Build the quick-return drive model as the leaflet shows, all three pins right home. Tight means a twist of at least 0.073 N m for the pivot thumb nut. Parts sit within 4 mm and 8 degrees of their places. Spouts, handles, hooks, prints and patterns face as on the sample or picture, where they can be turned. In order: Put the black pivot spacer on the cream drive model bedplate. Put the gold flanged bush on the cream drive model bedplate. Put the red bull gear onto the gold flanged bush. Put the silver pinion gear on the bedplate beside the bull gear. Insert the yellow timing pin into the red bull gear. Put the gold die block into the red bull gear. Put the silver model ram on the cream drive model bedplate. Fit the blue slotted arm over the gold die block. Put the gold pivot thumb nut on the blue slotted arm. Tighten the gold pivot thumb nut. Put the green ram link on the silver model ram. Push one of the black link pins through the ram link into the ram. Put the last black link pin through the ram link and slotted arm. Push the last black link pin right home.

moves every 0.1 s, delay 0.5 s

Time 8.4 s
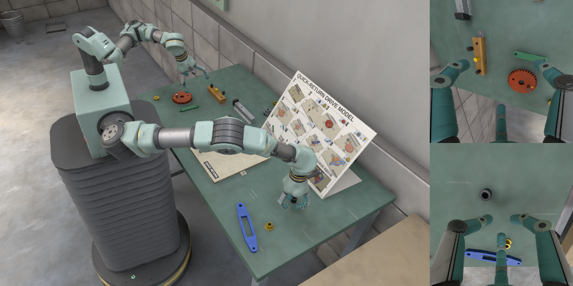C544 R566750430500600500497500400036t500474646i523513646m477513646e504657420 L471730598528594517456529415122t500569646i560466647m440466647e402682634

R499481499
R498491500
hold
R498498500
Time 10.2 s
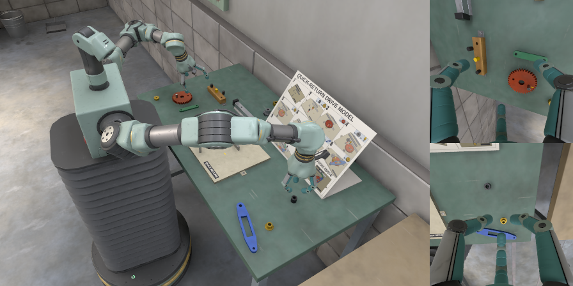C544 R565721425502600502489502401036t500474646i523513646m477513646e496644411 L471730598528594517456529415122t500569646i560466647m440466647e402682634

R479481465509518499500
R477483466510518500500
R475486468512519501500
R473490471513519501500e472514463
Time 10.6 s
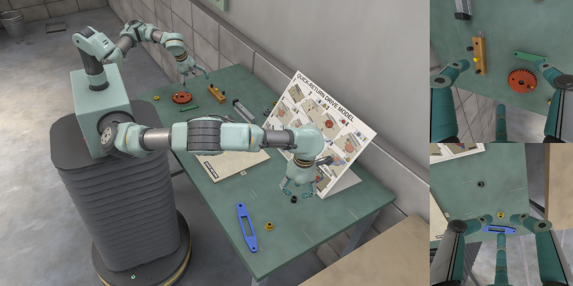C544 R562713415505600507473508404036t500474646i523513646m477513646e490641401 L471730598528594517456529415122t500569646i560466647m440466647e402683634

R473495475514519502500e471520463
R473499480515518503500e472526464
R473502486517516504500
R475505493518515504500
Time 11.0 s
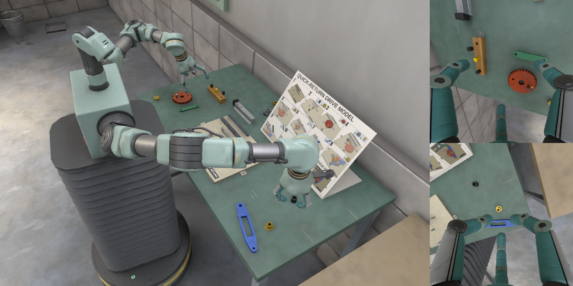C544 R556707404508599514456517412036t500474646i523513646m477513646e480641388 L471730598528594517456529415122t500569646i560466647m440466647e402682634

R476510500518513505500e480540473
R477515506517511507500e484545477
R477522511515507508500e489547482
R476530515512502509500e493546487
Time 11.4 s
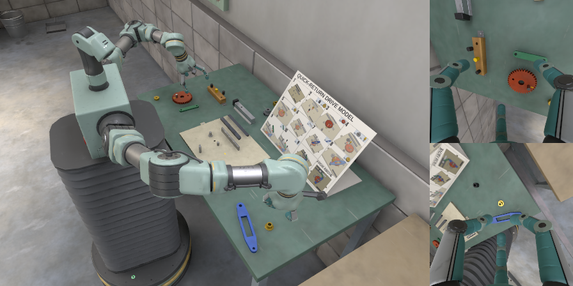C544 R546705393512595530435530431036t500474646i523513646m477513646e468647374 L471730598528594517456529415122t500569646i560466647m440466647e402683634

R476538521508497510500e500547493
R476541528505492510500e507547498
R477542535503489509500
R480538541502487508500e515547507
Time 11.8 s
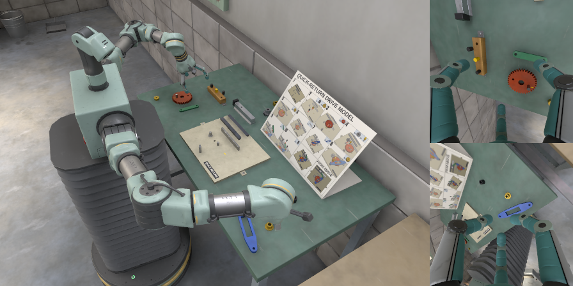C544 R538708392514587548422540451036t500474646i523513646m477513646e460661364 L471730598528594517456529415122t500569646i560466647m440466647e402683634

R483533548501485507500e520544513
R486527554500483505500e527541519
R489521559499482503500e532538524
R491514560497482501500e533531527
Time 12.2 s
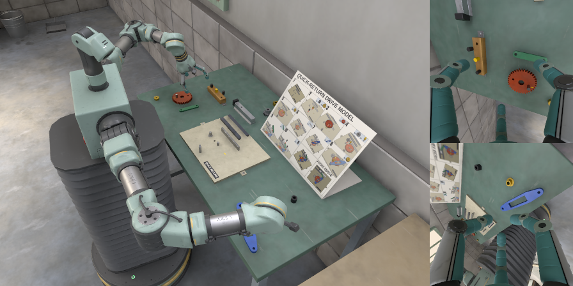C544 R532718398505581558418537456036t500474646i523513646m477513646e459678360 L471730598528594517456529415122t500569646i560466647m440466647e402683634

R492507560496482500500e535523530
R493502559495481498500e538517534
R494497557494481496500e538511536
R494493555492482494500e538505538
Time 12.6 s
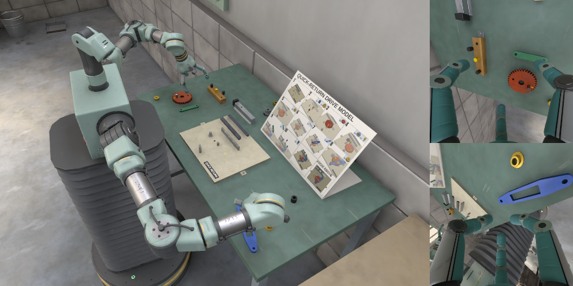C544 R525732412488580559423530444036t500474646i523513646m477513646e465693364 L471730598528594517456529415122t500569646i560466647m440466647e402683634

R495488552492483493500e537499539
R495485548491484492500e535494539
R495484544491485490500e532488537
R495482541491486489500
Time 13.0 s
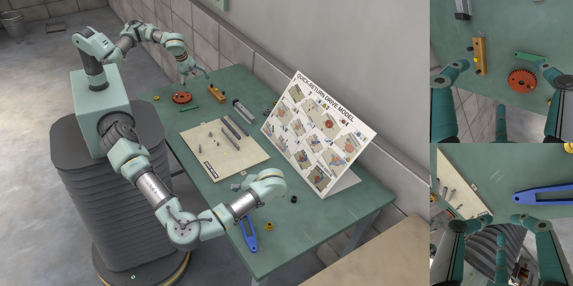C544 R522737433474581552437527427036t500474646i523513646m477513646e477702374 L471730598528594517456529415122t500569646i560466647m440466647e402683634

R495481537491487489500
R495480533491488489500
R495481529491489489500
R495481525492490489500
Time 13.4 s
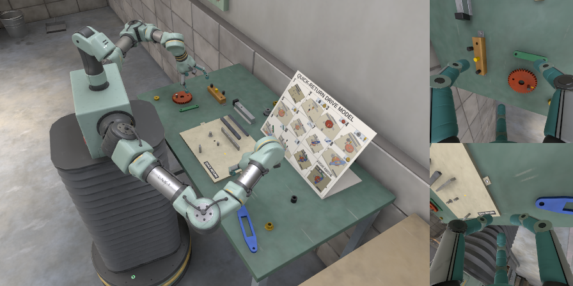C544 R521735454469588536459522411036t500474646i523513646m477513646e490703387 L471730598528594517456529415122t500569646i560466647m440466647e402682634

R496482522492492489500
R496483518493493490500
R497485515494494491500
R497486513495495492500
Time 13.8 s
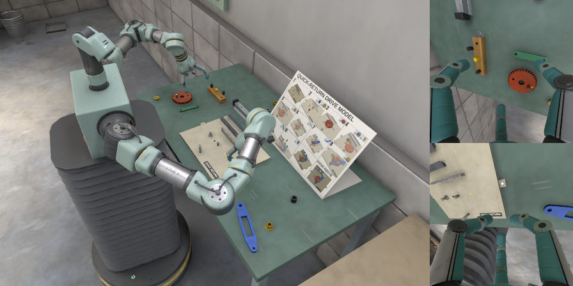C544 R520729468477595520477515404036t500474646i523513646m477513646e499696399 L471730598528594517456529415122t500569646i560466647m440466647e402683634

R497488511496496493500
R498490508496497494500
R498492505497498495500
R498495503
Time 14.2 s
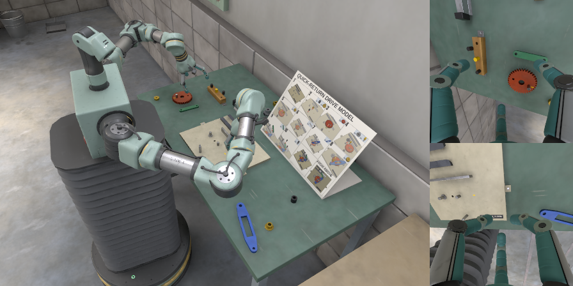C544 R519723476489599508490507401036t500474646i523513646m477513646e505689408 L471730598528594517456529415122t500569646i560466647m440466647e402683634

hold
R499498500
hold
hold
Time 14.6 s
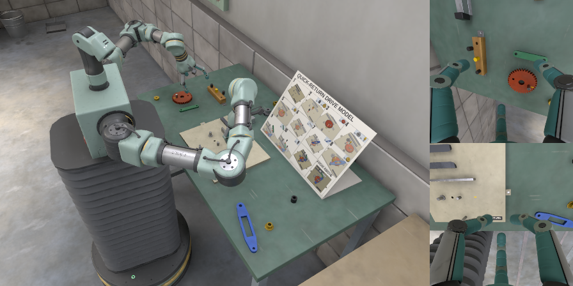C544 R518719480497600502496502400036t500474646i523513646m477513646e507683414 L471730598528594517456529415122t500569646i560466647m440466647e402683634

hold
hold
hold
hold
R500499499
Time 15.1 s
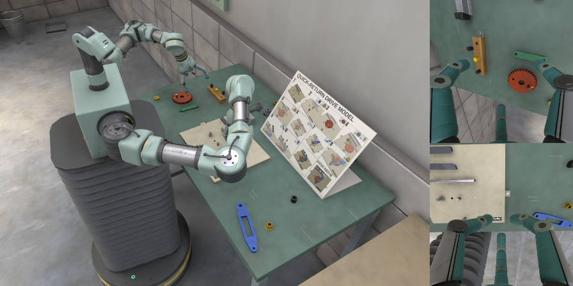C544 R518718481500600500496500400036t500474646i523513646m477513646e507681415 L471730598528594517456529415122t500569646i560466647m440466647e402683634

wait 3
R509503491501501496500
R521507483502502492500e493500480
R534512473503503487500e490505472
R542515467503504485500
R546517464503504486500
R548517463502505488500
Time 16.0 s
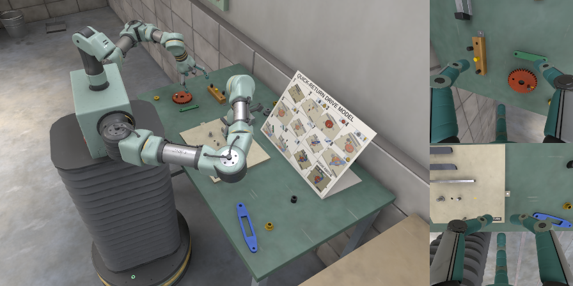C544 R519718481500600500496500400036t500474646i523513646m477513646e507681415 L471730598528594517456529415122t500569646i560466647m440466647e402683634

R549517464501505491500
R549517465500505495500
R550517465499504500500
R550517465499504504500
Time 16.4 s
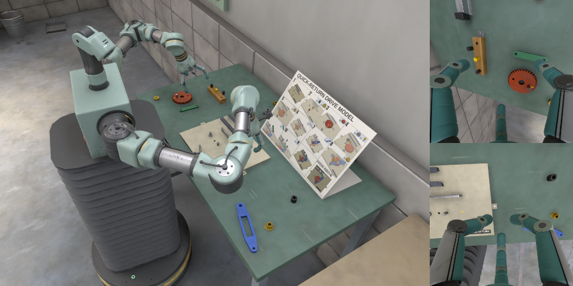C544 R532723472515599503493504400036t500474646i523513646m477513646e504683406 L471730598528594517456529415122t500569646i560466647m440466647e402682634

R548516467499504509500
R544516469499504512500
R537517474499504512500
R528521480499503510500
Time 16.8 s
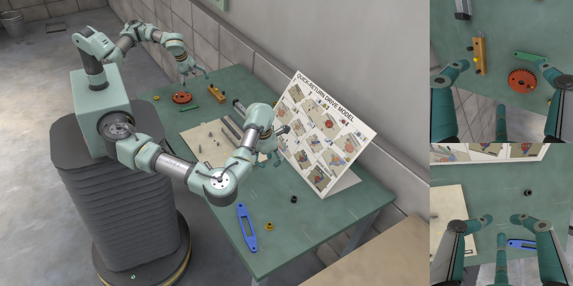C544 R550729459524597503487506401036t500474646i523513646m477513646e500687398 L471730598528594517456529415122t500569646i560466647m440466647e402682634

R517526487499502508500
R509531493499501505500
R503533497499500503500
R500532499499500502500
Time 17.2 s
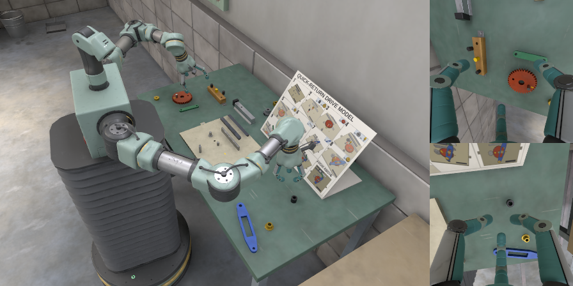C544 R567736447512599501482503402036t500474646i523513646m477513646e502687403 L471730598528594517456529415122t500569646i560466647m440466647e402682634

R499523500
R498513500
hold
hold
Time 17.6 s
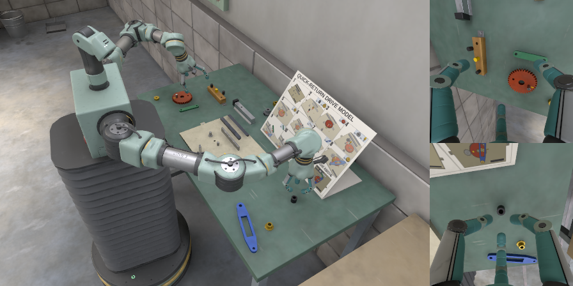C544 R573746442502600500480501402036t500474646i523513646m477513646e506689413 L471730598528594517456529415122t500569646i560466647m440466647e402682634

hold
hold
hold
hold
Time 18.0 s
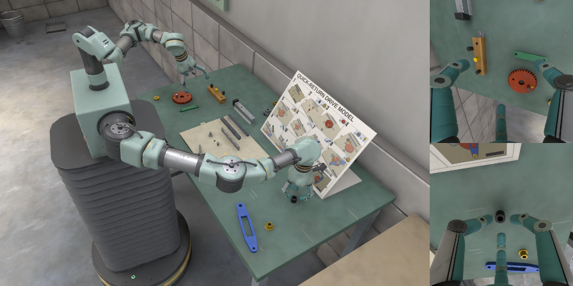C544 R573754442501600499480500402036t500474646i523513646m477513646e507693416 L471730598528594517456529415122t500569646i560466647m440466647e402682634

hold
hold
hold
R498498500
R498497501
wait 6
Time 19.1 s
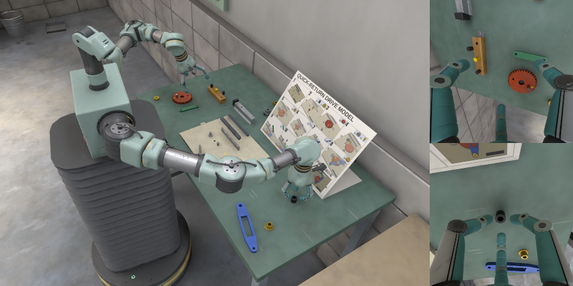C544 R573754442501600499480500402036t500474646i523513646m477513646e507693415 L471730598528594517456529415122t500569646i560466647m440466647e402682634

R498508500501500501500
R498517500501501501500
R498523500
R498521500
R498513500500500500500
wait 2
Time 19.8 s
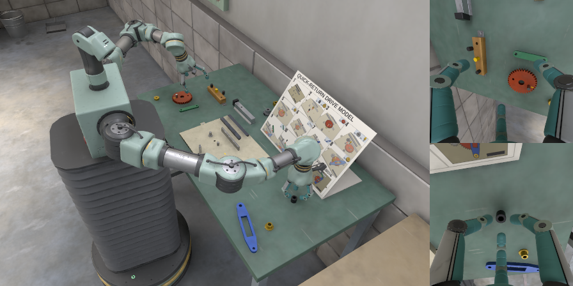C544 R573754443500600500480500402036t500474646i523513646m477513646e507694416 L471730598528594517456529415122t500569646i560466647m440466647e402682634

Rt500504500i497498500m503498500
Ri496498500m504498500
Rt500505500i496498500m504498500
Rt500505500i496498500m504498500
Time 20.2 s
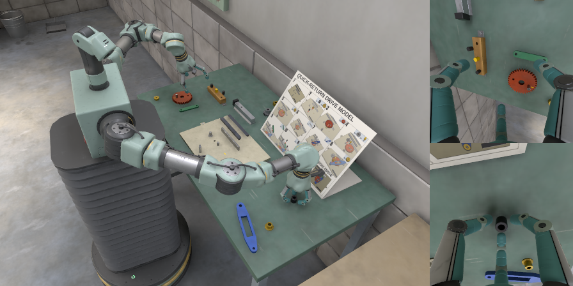C544 R573762443499600500479500402036t500474646i523513646m477513646e507698417 L471730598528594517456529415122t500569646i560466647m440466647e402682634

Rt500504500i496498500m504498500
Rt500504500i496498500m504498500
Rt500504500i496498500m504498500
Rt500505500i496497500m504497500
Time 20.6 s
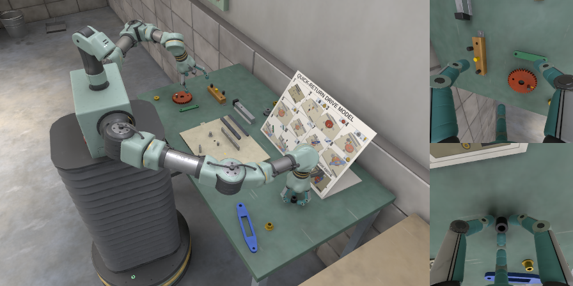C544 R573762443499600500479500402030t500477646i520512646m480512646e507698417 L471730598528594517456529415122t500569646i560466647m440466647e402682634

Rt500501500i499499500m501499500
Rt500503498i495496497m505497497
Rt500507496i490494494m509495494
Rt500509495i488493493m511494493
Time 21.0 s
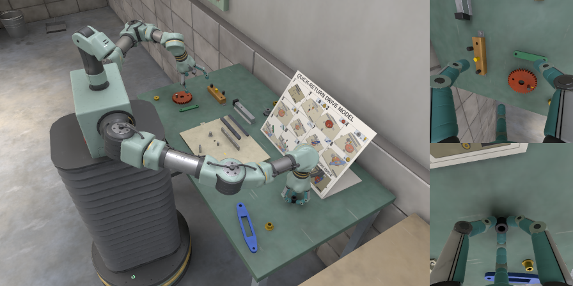C544 R573762443499600500479500402021t500482647i516510647m484509647e507698417 L471730598528594517456529415122t500569646i560466647m440466647e402682634

Ri489494494m510494495
Rm509495496
hold
Ri490493495
hold
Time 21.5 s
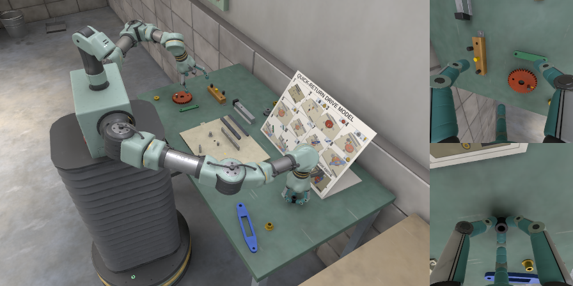C544 R573762443499600500479500402018t500483647i515509647m486508646e507698417 L471730598528594517456529415122t500569646i560466647m440466647e402682634

hold
R498484499e503495503
R498469500e502489501
R497453501
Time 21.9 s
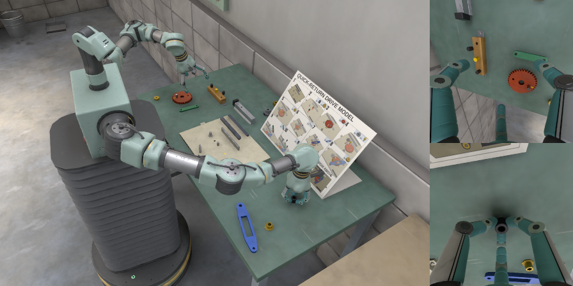C544 R573762443499600500479500402018t500483646i514509646m486508646e507698417 L471730598528594517456529415122t500569646i560466647m440466647e402682634

R493447503
R482454511
R470467520
R457483528
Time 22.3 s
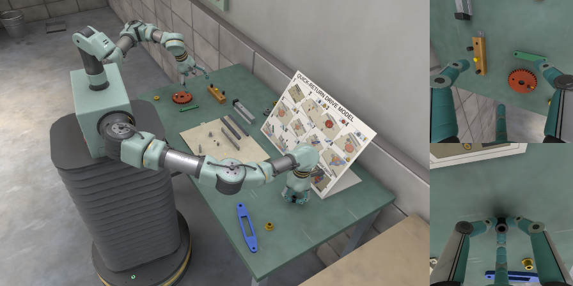C544 R573760443499600500479500402018t500483646i515509646m486508646e507698417 L471730598528594517456529415122t500569646i560466647m440466647e402682634

R450492533
R445497536
R444498537
R444499538
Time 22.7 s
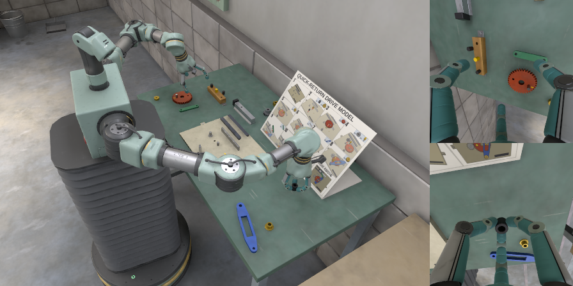C544 R569744445500600500479500402018t500483646i515509646m486508646e507690413 L471730598528594517456529415122t500569646i560466647m440466647e402682634

R444499538
R444499538e503512510
R444499537e505513516
R445499537
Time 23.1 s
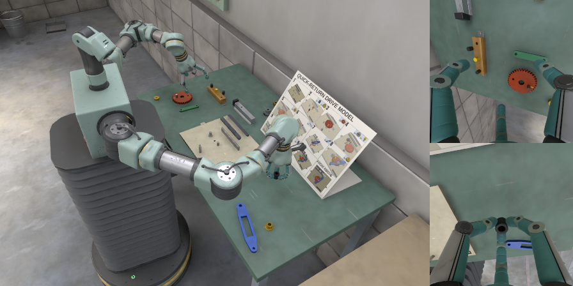C544 R555741455500600500479500402018t500483646i515509646m486508646e504690406 L471730598528594517456529415122t500569646i560466647m440466647e402682634

R445499537
R445499538
R444499537500500500500
R444499537
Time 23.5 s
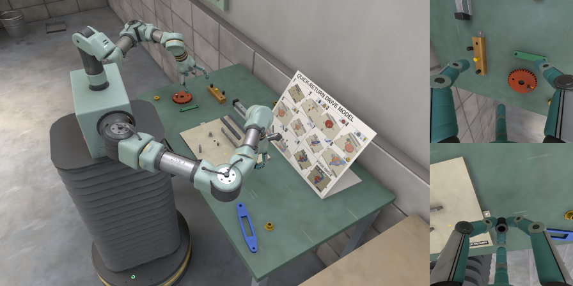C544 R533741471500600500479500402018t500483646i515509646m486508646e504693407 L471730598528594517456529415122t500569646i560466647m440466647e402682634

R444498537e509505545
R445498537e508501549
R446499536e507497550
R451501532e503502550
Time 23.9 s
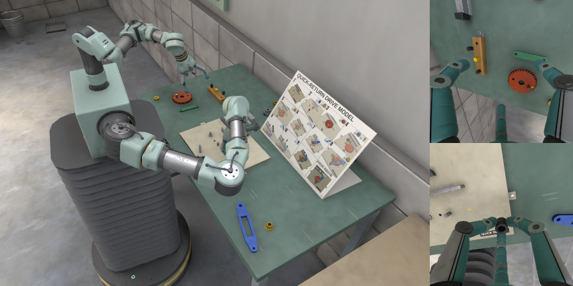C544 R516741483500600500479500402018t500483646i515509646m486508646e506697415 L471730598528594517456529415122t500569646i560466647m440466647e402682634

R458505527
R472510518
R484514510
R493511503t500508497i490492494
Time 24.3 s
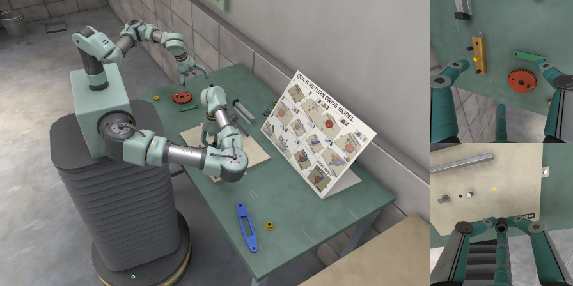C544 R494741498501600500479500402018t500483646i515509646m486508646e510699430 L471730598528594517456529415122t500569646i560466647m440466647e402682634

R497506500501499500500
hold
hold
hold
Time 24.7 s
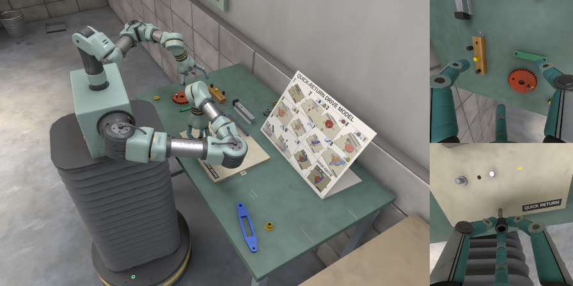C544 R481743507500600500479500402018t500483646i515509646m486508646e510700446 L471730598528594517456529415122t500569646i560466647m440466647e402682634

hold
hold
hold
hold
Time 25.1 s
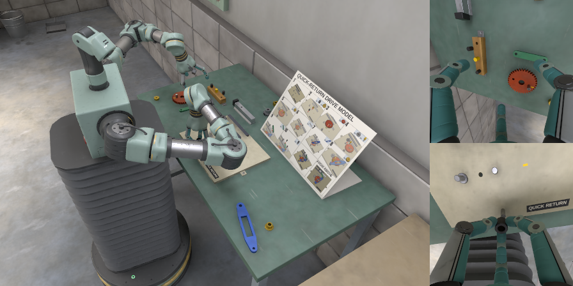C544 R480746508500600500480500402018t500483646i515508646m486508646e510703447 L471730598528594517456529415122t500569646i560466647m440466647e402682634

hold
R500498498
R500499497
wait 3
R500499499
hold
hold
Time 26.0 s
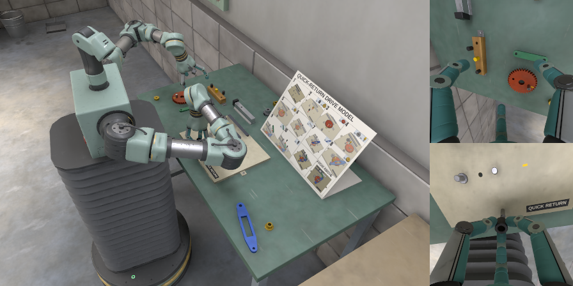C544 R480746508500600500480500402018t500483646i515508646m486508646e510703447 L471730598528594517456529415122t500569646i560466647m440466647e402683634

hold
R500502498
R501506498
R501511498
R501515498
R500518498i489494494m508494496
R500520499
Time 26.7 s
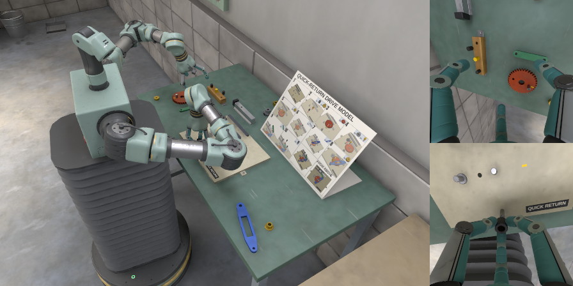C544 R480746508500600500480500402018t500483646i515508646m486508646e510703446 L471730598528594517456529415122t500569646i560466647m440466647e402683634

R499521499
R500519499500500499500
R499513499
hold
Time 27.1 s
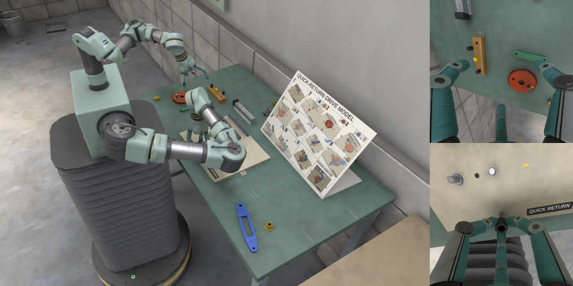C544 R481750508500600500480500402018t500483646i515508646m486508646e509705445 L471730598528594517456529415122t500569646i560466647m440466647e402683634

hold
hold
Rt500506497i493494496m507497497
R500499499t500502499i498498499m503499499
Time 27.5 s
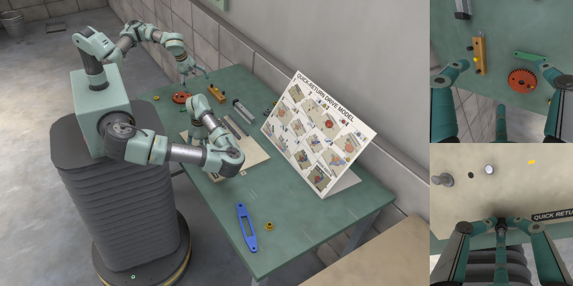C544 R481758508501600500480500402018t500483646i514509646m485508646e508710444 L471730598528594517456529415122t500569646i560466647m440466647e402683634

Rt500499500i501500500m499500500
Rt500498500i502501500m498501500
Rt500497500i502502500m497501500
Rt500496500i503502500m497501500
Ri502501500
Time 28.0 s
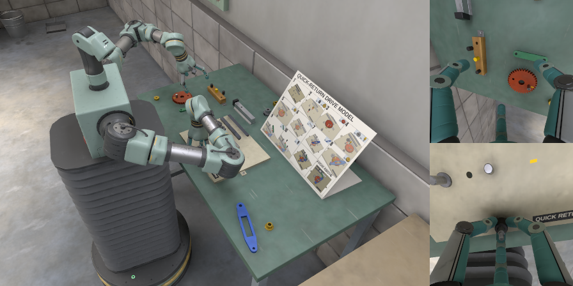C544 R481759508501600500480500402018t500483646i514509646m485508646e508711444 L471730598528594517456529415122t500569646i560466647m440466647e402683634

Rm498501500
Rt500499500i501500500m499502500
Ri501500500
hold
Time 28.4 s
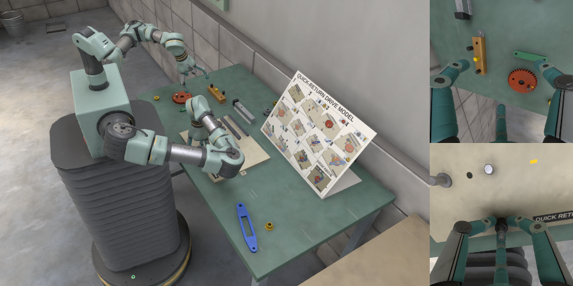C544 R481759508501600500480500402023t500481646i516510646m483509646e508711444 L471730598528594517456529415122t500569646i560466647m440466647e402683634

Ri501500500
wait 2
R499485498
R499471498
R500455498
R502449495t500497500i503501500m498501500
R508453486500498499500
R516465474501496497500m498501500
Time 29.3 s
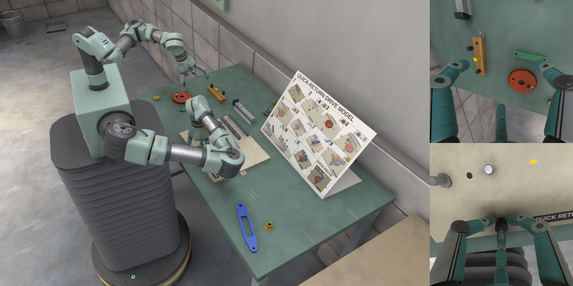C544 R481759508501600500480500402029t500477647i519511646m480511647e508711444 L471730598528594517456529415122t500569646i560466647m440466647e402683634

R525480461502494495500i501501500
R531491452502493493500
R534497447502492493500
R535499446501492492500e484493431
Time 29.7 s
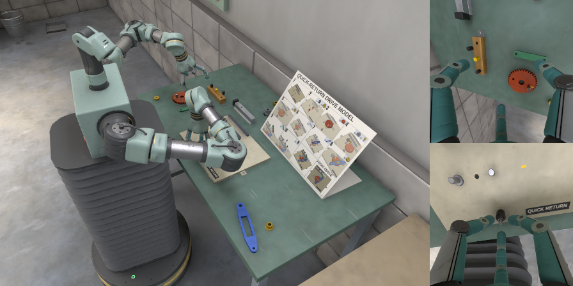C544 R481746507501600500480501402030t500477647i520511646m480512647e510702445 L471730598528594517456529415122t500569646i560466647m440466647e402683634

R535499446500492492500
R535499447499492492500
R535500447498492492500
R535499447497492491500
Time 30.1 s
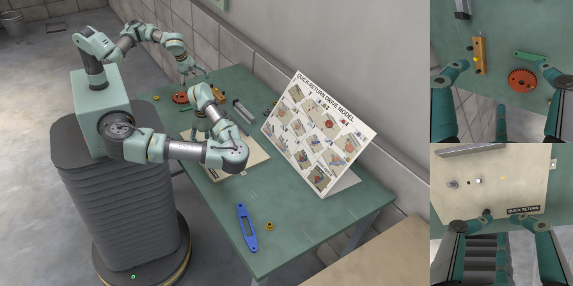C544 R489737496506600502486503401035t500475647i522513646m478513647e510693431 L471730598528594517456529415122t500569646i560466647m440466647e402683634

R535499447496492491500
R535499447496492491500
R536499448496492493500
R535499448496492495500
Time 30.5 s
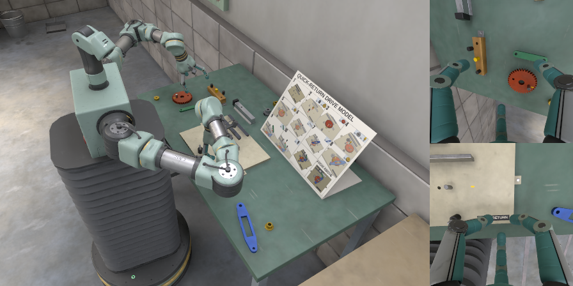C544 R502737477515599504496505400035t500475647i522513646m478513647e504690406 L471730598528594517456529415122t500569646i560466647m440466647e402682634

R536499448496492498500
R536498447496492500500
R536498447496492503500
R536498448496492505500
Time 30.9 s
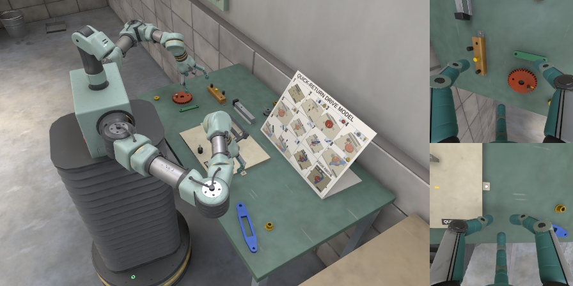C544 R515737458525597502507501400035t500475647i522513646m478513647e492686387 L471730598528594517456529415122t500569646i560466647m440466647e402682634

R535500449496492507500
R533502452496493507500
R526508462497494506500
R518515474498496505500
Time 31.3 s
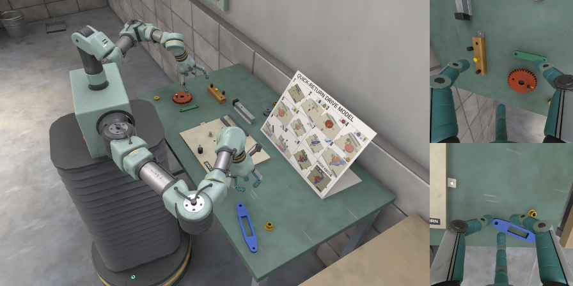C544 R528737439528596500517496401035t500475647i522513646m478513647e481685375 L471730598528594517456529415122t500569646i560466647m440466647e402682634

R509524486498498503500
R503531494499499502500
R500532499499499502500
R499529500
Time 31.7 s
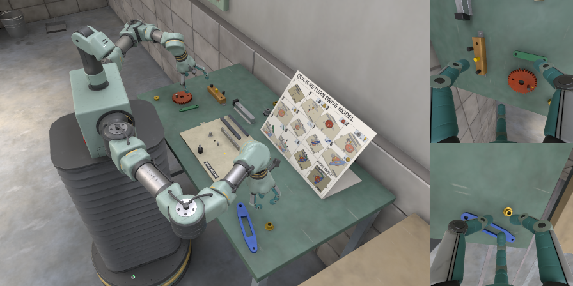C544 R541738421520598499526493404035t500475647i522513646m478513647e478684372 L471730598528594517456529415122t500569646i560466647m440466647e402682634

R499518500
R498508500
hold
hold
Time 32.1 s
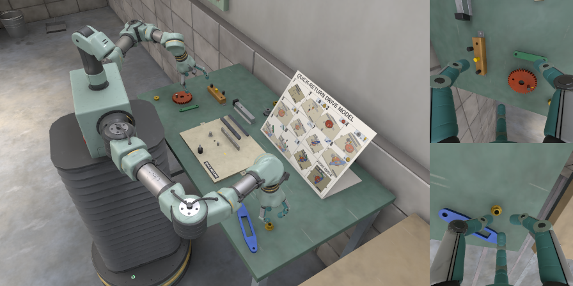C544 R546746413515599497530493405035t500475647i522513646m478513647e479686373 L471730598528594517456529415122t500569646i560466647m440466647e402682634

R499498501
hold
hold
hold
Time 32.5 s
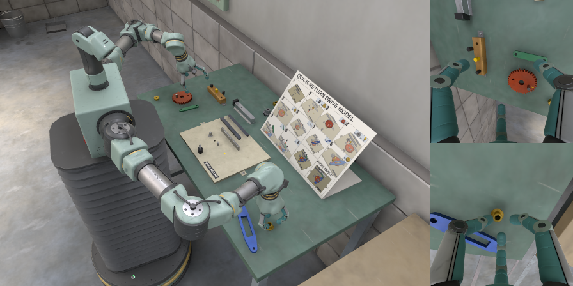C544 R546754413514599497531493405035t500475647i522513646m478513647e480689374 L471730598528594517456529415122t500569646i560466647m440466647e402682634

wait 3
R498498501
R498498502
hold
R499498501
hold
hold
